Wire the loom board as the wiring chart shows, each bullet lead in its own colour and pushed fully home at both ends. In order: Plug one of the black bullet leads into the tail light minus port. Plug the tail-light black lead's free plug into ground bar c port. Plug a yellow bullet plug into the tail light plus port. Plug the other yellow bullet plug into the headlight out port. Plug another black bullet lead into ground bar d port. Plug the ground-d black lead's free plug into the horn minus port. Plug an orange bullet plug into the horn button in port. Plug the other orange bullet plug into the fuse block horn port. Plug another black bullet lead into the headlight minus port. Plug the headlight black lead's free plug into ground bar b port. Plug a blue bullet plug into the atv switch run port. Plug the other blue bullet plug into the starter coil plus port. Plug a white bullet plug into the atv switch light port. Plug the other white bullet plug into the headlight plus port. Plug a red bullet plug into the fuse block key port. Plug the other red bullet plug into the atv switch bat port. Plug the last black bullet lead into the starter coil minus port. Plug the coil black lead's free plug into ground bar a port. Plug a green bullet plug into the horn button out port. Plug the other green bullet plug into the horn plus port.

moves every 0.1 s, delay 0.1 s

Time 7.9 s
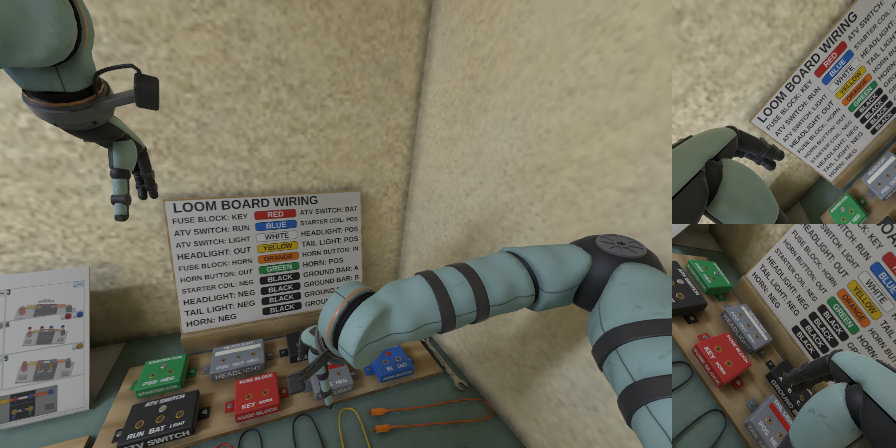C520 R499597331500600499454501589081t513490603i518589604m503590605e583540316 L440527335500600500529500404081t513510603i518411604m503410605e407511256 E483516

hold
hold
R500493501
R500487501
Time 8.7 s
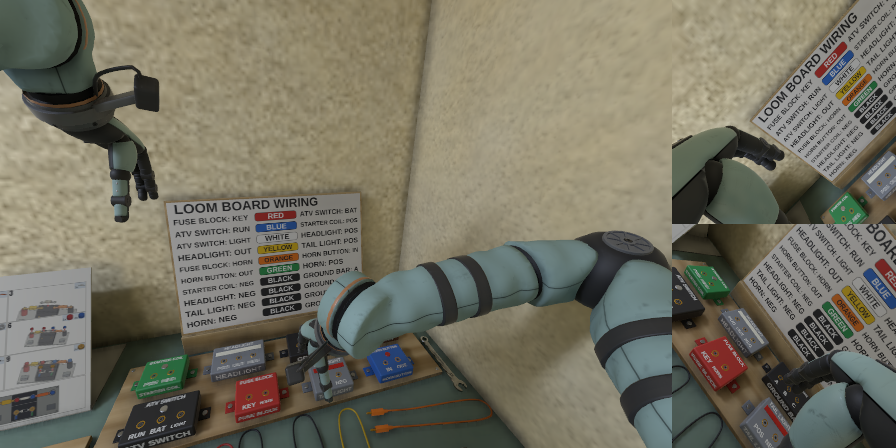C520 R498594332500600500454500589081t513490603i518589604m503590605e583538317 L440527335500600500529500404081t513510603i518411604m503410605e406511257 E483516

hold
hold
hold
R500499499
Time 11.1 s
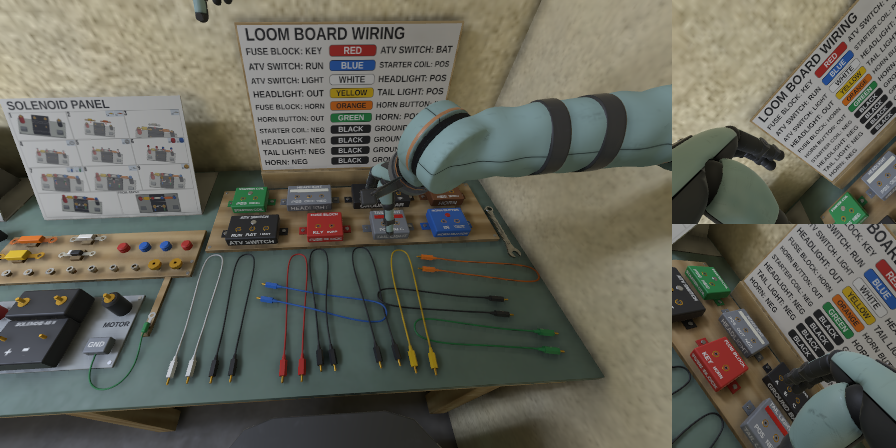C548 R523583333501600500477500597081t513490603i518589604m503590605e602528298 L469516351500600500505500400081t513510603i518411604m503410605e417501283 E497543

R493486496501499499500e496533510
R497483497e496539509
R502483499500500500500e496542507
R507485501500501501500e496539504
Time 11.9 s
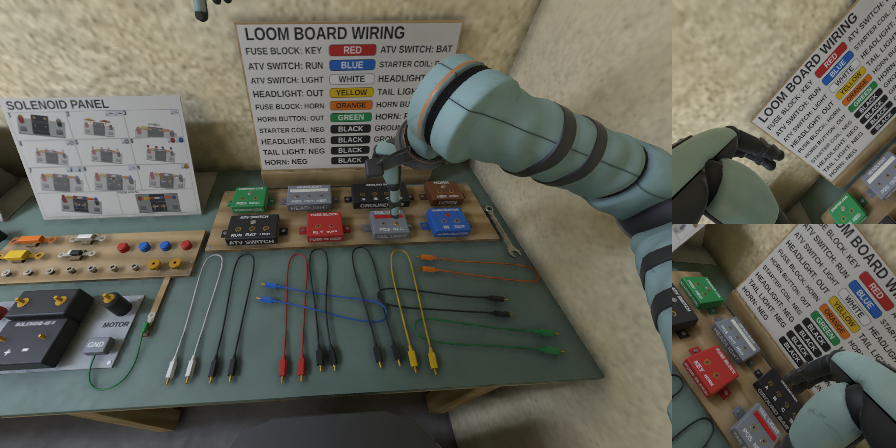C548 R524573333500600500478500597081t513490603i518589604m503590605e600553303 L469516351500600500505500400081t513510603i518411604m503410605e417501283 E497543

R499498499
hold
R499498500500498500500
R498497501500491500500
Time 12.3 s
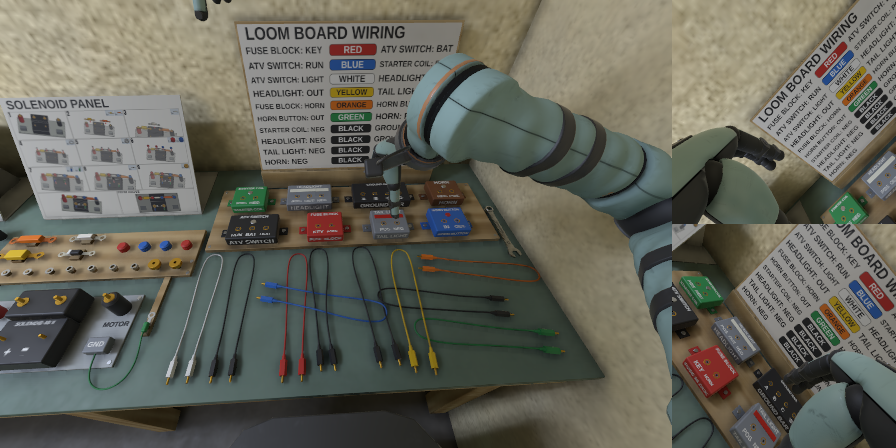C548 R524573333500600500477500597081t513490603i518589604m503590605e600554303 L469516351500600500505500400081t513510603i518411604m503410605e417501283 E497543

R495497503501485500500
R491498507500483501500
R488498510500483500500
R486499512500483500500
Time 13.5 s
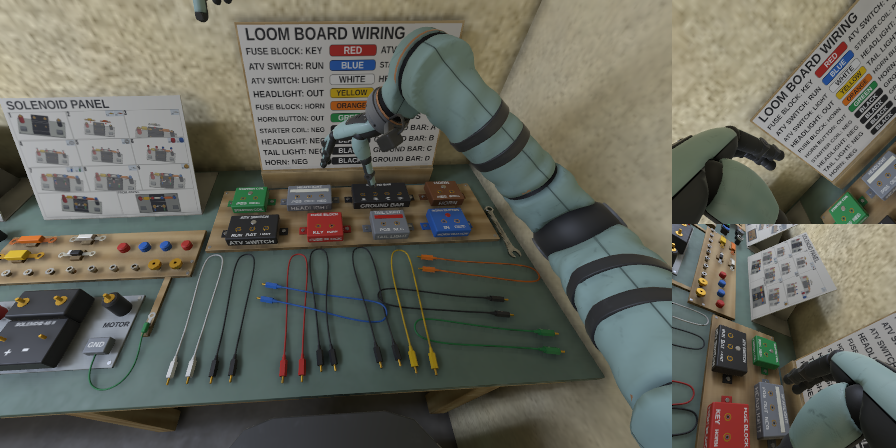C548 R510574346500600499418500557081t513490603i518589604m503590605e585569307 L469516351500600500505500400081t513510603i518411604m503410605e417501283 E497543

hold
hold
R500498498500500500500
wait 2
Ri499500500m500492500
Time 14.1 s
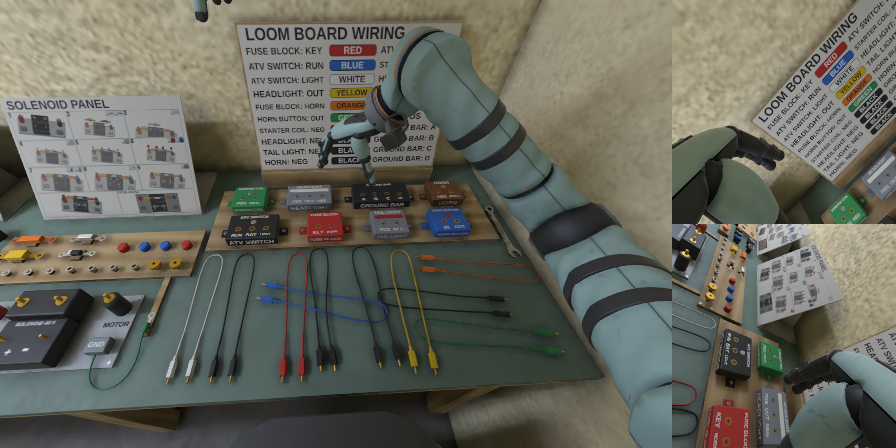C548 R509574346500600500415500553081t513490603i518589604m503590605e584569307 L469516351500600500505500400081t513510603i518411604m503410605e417501283 E497543

Ri497500500m500471494
Ri496500500m501453476
Ri496500500m502456463
Rm502474466
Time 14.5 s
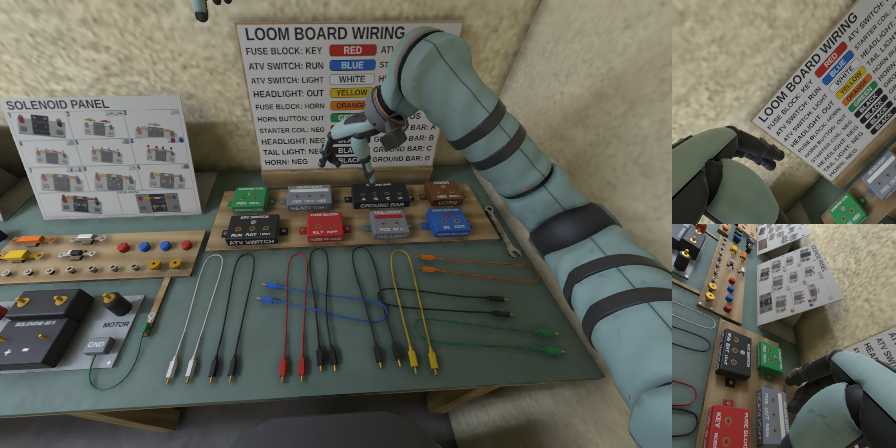C548 R509574346500600500415500553069t513490603i515589604m502552593e584569307 L469516351500600500505500400081t513510603i518411604m503410605e417501283 E497543

hold
hold
Rm500500495
hold
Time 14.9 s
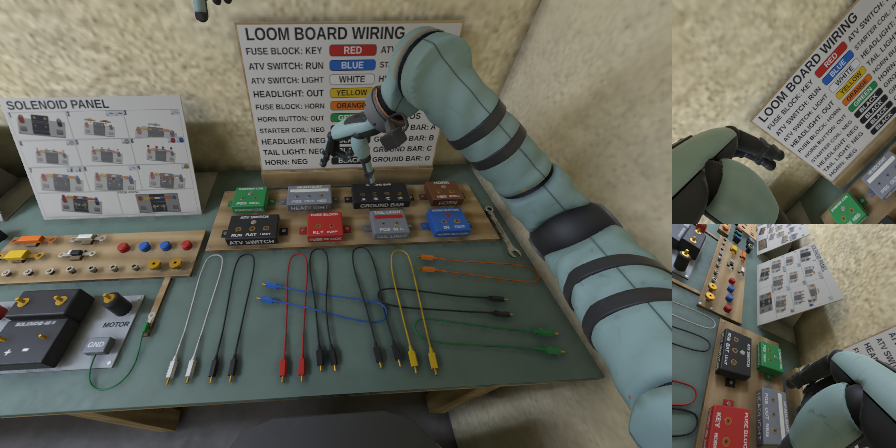C548 R509574346500600500415500553060t513490603i513588604m505536566e584569307 L469516351500600500505500400081t513510603i518411604m503410605e417501283 E497543

Li499500500m500508500
Li497500500m500529494
Li496500500m501547476
Li496500500m502544463
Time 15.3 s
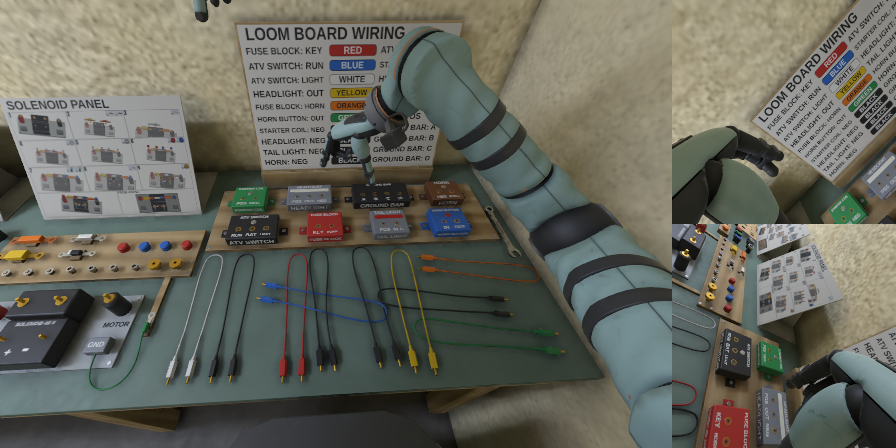C548 R509574346500600500415500553060t513489603i513588604m505537563e584569307 L469516351500600500505500400078t513510603i516411604m503428603e417501283 E497543

Lm502526466
hold
Lm500502492
Lm500500495
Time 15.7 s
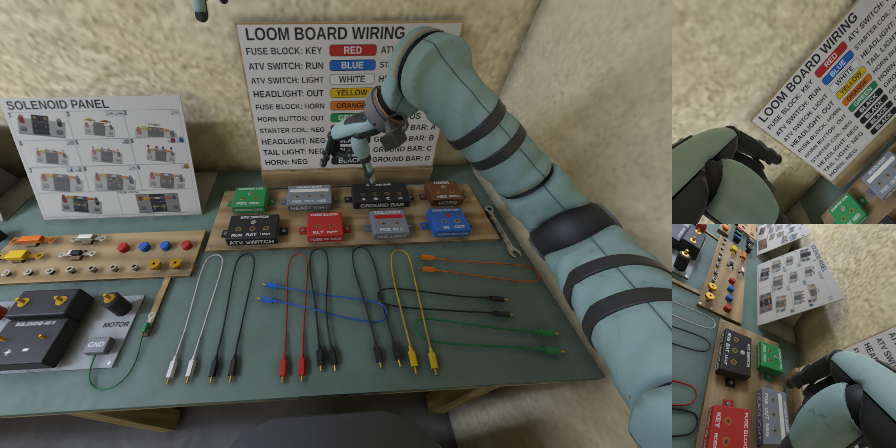C548 R509574346500600500415500553060t513489603i513588604m505537563e584569307 L469516351500600500505500400060t513511603i513412604m505463567e417501283 E497543

Rt500503501i500496501 L501499498500502500500t500497501i500504501
Rt500509501i500490501 L503503495500509500500t500492501i500509498
Rt500511501i500488501 L506508492500516500500t500489497i500512493
Rt500512500i500491499 L511514488500519500500t500489493i500510490
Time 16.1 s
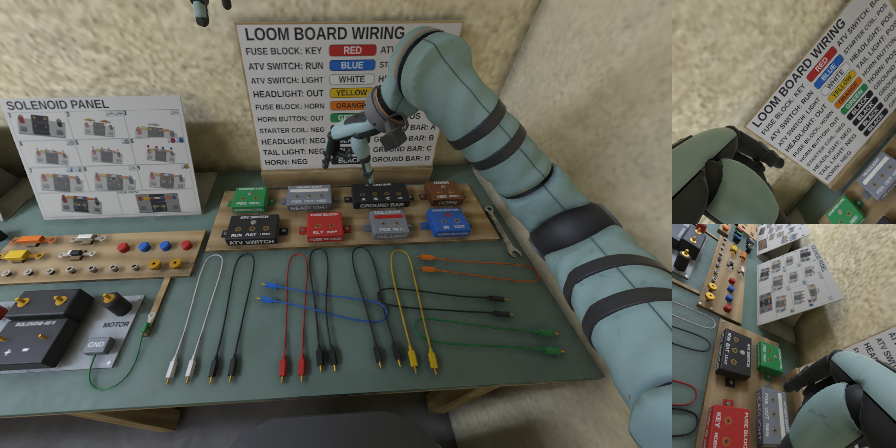C548 R509574346500600500415500553052t513495605i513580606m505537563e584569307 L470518350500600500496500400052t513506604i513420606m505463563e415502283 E497543

R500499499t500511500i500492499 L516521484500519500500t500489488i500509487
Rt500512500i500490500 L522528480500518500500t500490489i500509492
Rt500513500i500487500 L526532477500518500500t501488492i501510495
Rt500512500i500488500 L528535475500517500500t501489496i501510499
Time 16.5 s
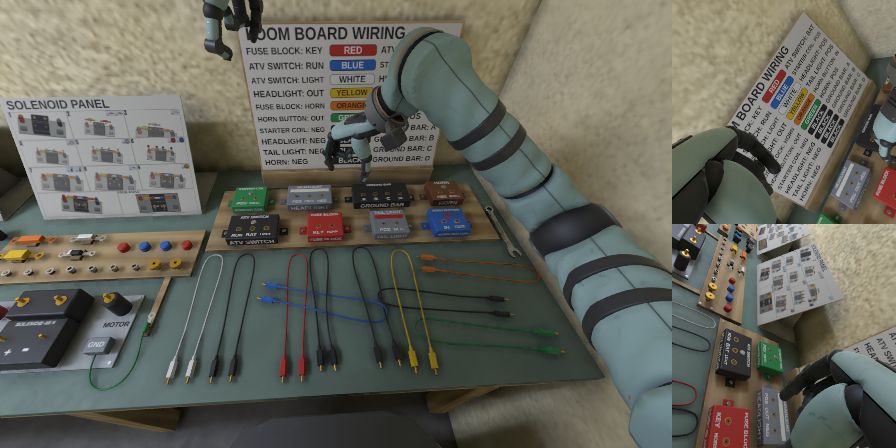C548 R509574346500600500415500553032t513508605i513569605m505537563e584569307 L478529343499600501468500405031t513492593i513433592m505463563e410509285 E497543

Rt500510500 L528537474500516500500t501491498i501508500
Rt500508500i500495500 L528537474500516500500t501491499
Rt500504499i500493499 L528538475500515500500t500496500i500501500
Rt500499500i499500500 L528538475499514500500t500495498i501508496m500500498
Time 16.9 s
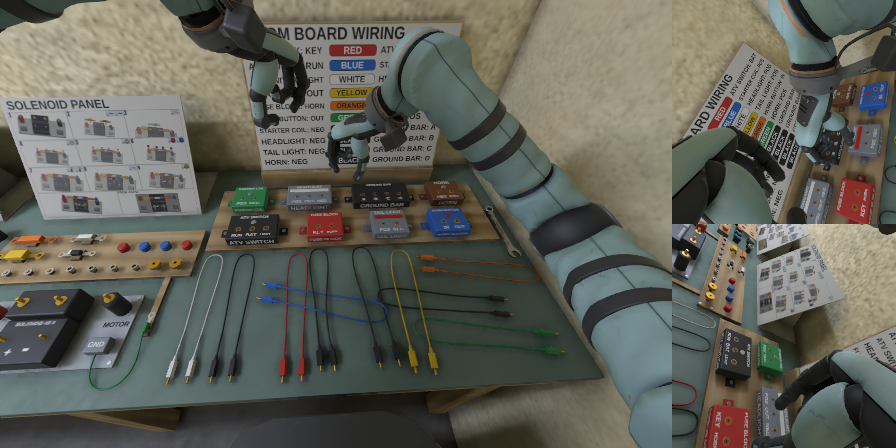C548 R509574347500600500415500553015t513520605i513559605m505537563e584569307 L490545332499600502446501416015t514480590i514442592m505463563e408516288 E497543

Rt500501500i500499500 L528538474499513500500t499504500i500503500m501500500
Rt501519494i502483494m500500498 L528538474500513500500t500499500m501500500
Rt500502500i500499500m500499500 L528537474500513500500t500497500i500503500
L528538475500513499500t502484495i503513493m500500498
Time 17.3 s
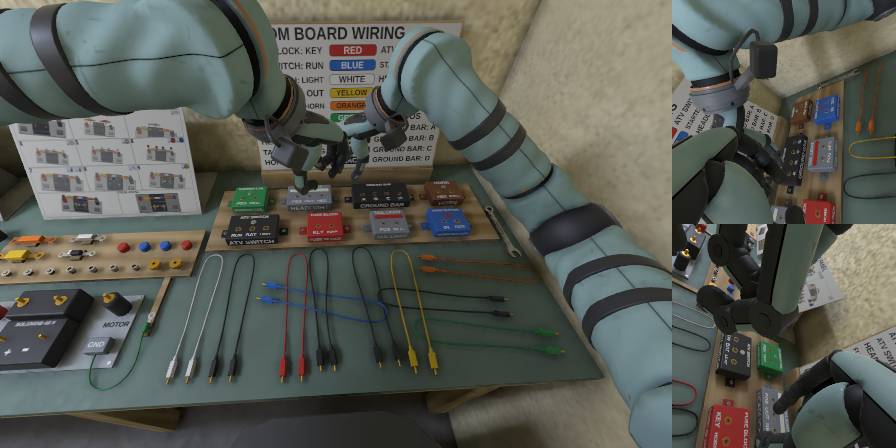C548 R509574346500600500415500553003t513528603i514549603m505537562e584569307 L502563321498600502430500429013t514480590i514445591m506463562e412524294 E497543

Rm500500501 L527539475500513499500t501499500i500499500m499500500
L527538475500513500500t500502501
L527538475500513500500
L526539475500513500500m500500501
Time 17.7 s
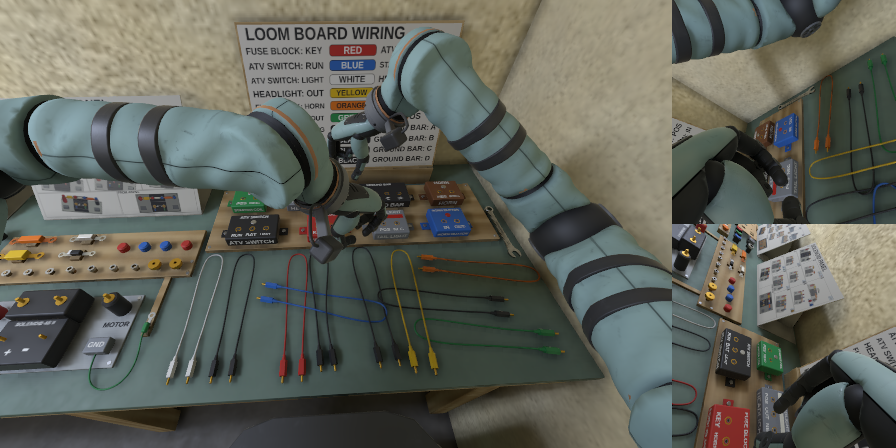C548 R509574346500600500415500553012t513522604i513556605m505537562e584569307 L514580311499600502417500444008t515475590i515447591m505463562e420535301 E497543

L526539475500513500500
L526539476500514500500e524539507
L525539477500515500500
L525540477500515500500
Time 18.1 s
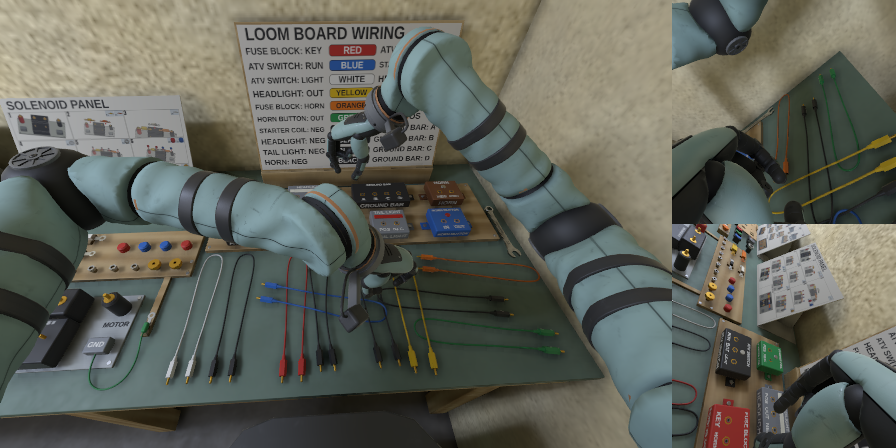C548 R509574346500600500415500553012t513522604i513556605m505537563e584569307 L526598300499600502407500463010t514477590i515444591m505463562e431550305 E497543

L524540477500516499500
L522539479500517499500
L519538482500516500500
L515536485500511500500
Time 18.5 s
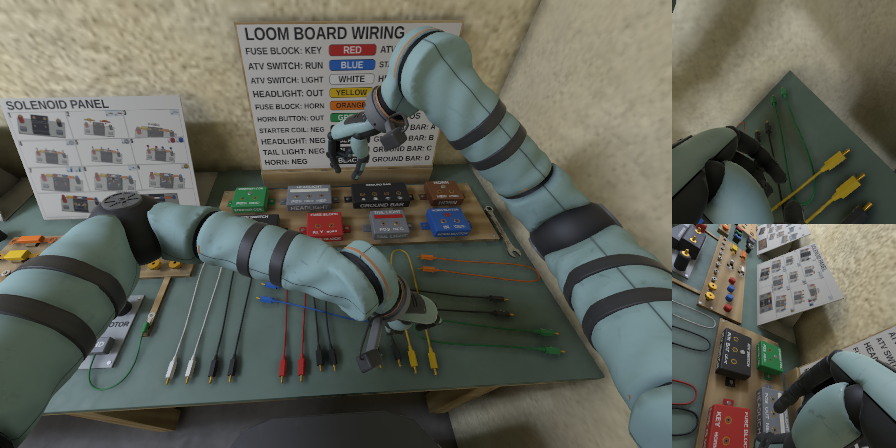C548 R509574346500600500415500553012t513522604i513556605m505537563e584569307 L536616291499600502401500487010t514477590i515444591m505463562e441565305 E497543

L510530489
L504515494
hold
hold
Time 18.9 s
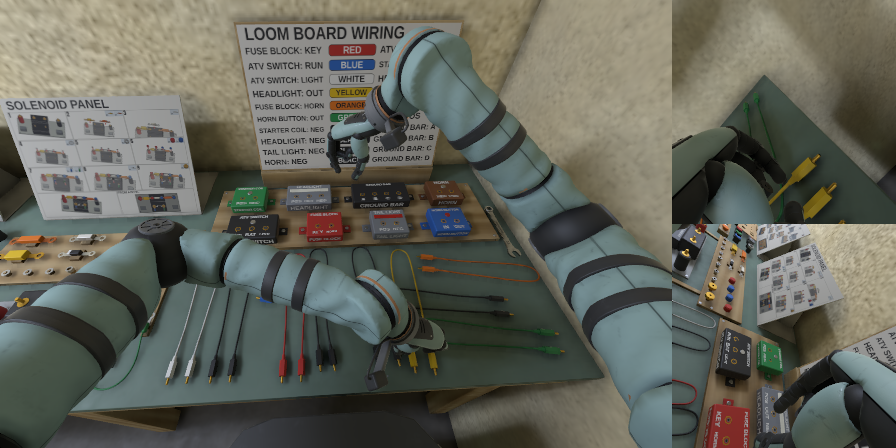C548 R509574346500600500415500553012t513522604i513556605m505537563e583569307 L540627288499600502400500493010t514477590i515444591m505463562e446575302 E497543

hold
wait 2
R499498498 L499497499
hold
hold
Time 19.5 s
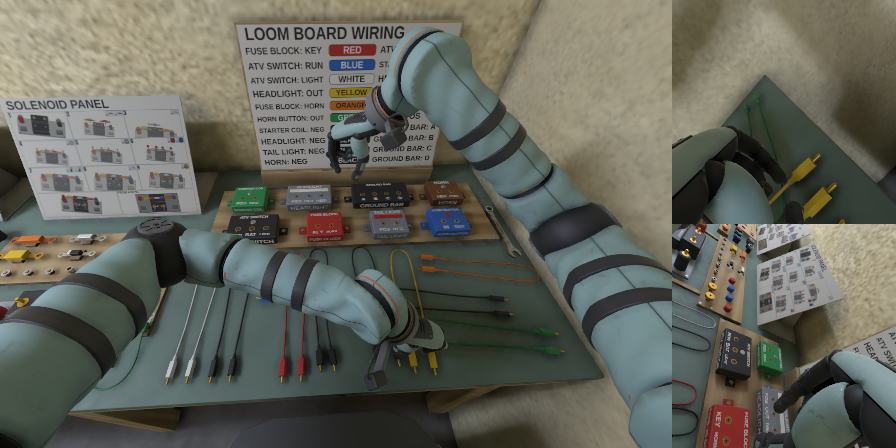C548 R509574346500600500415500553012t513522604i513556605m505537563e584569307 L540627288500600502400500493010t514477590i515444591m505463562e446575302 E497543

R511505510504498506500 L482490500500498500500
R523512521507496512500 L466485502500495500500
R530518528507496513500 L465496502500494500500
R532522531507497511500 L470510501499495500500
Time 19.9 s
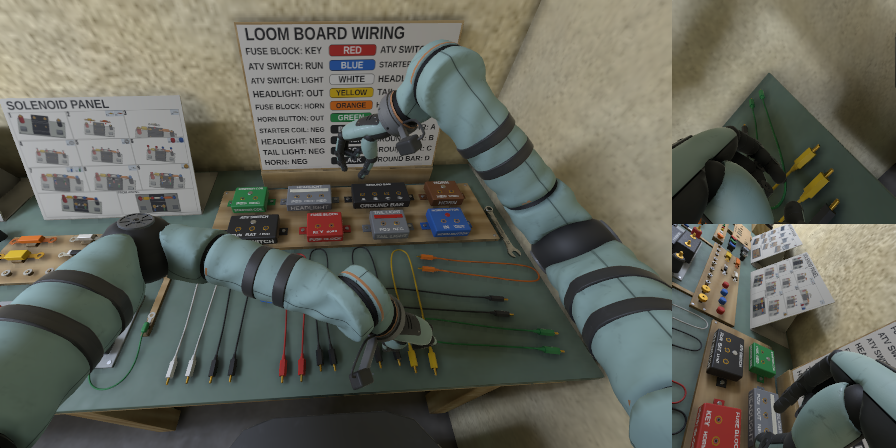C548 R514576351491599505414490550012t513522604i513556605m505537563e587576304 L533623289500600503401500490010t514477590i515444591m505463562e439572303 E497543

R530522529507497512500e502531483 L482510500
R525519524508497512500e498528485
R515511513506498508500 L499499499
R505503503
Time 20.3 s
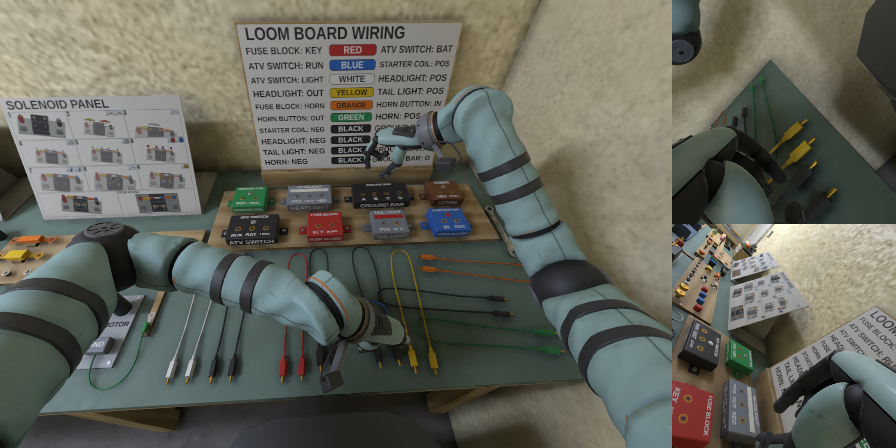C548 R526586364472595514416468544012t513522604i513556605m505537563e589590296 L525627289500600502401500485010t514477590i515444591m505463562e430575301 E497543

hold
hold
hold
hold
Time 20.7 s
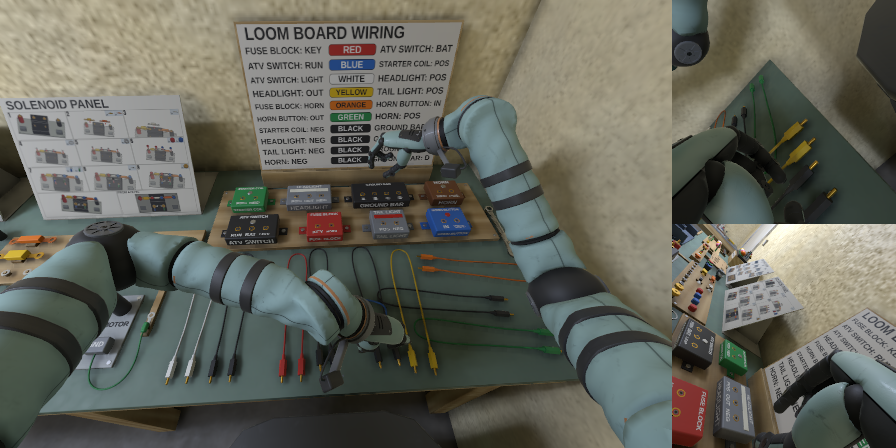C548 R528587366469594516416465542012t513522604i513556605m505537563e589591295 L525626289500600502401500485010t514477590i515444591m505463562e430575301 E497543

L499509497499500500500
L498519494497501500500
L497519494
L498514496
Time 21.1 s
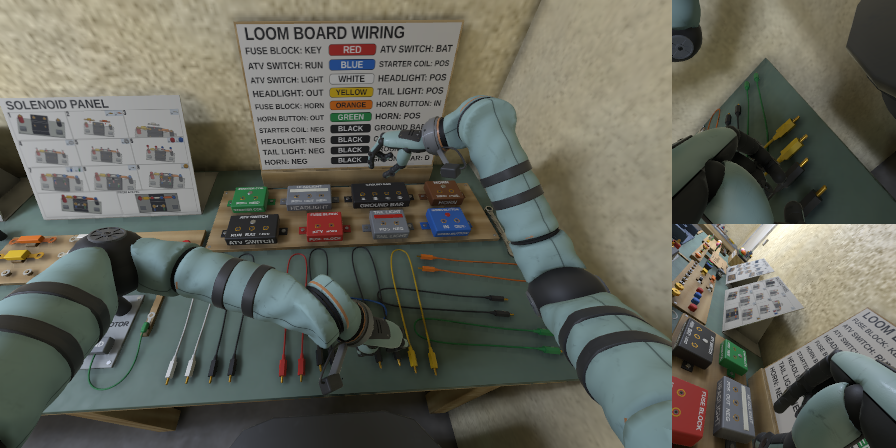C548 R527587366469594516416465542012t513522604i513556605m505537563e589591295 L525631288500600499401499486010t514477590i515444591m505463562e430578299 E497543

L499510498
L499507499
hold
hold
